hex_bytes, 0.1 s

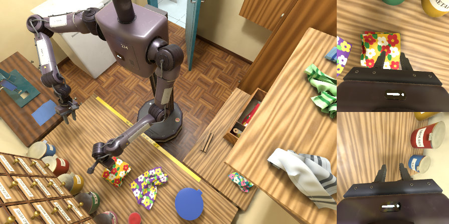R -641 888 359, -19 86 -48, -49 -50 -71, 37. L -397 970 92, -15 95 -27, -86 1 51, 41. Base. Camera 1879, -3 91 41, 100 4 0

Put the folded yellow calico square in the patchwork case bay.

7FC800802800800800A9B7FE84D80E8427F4809A0C800800800
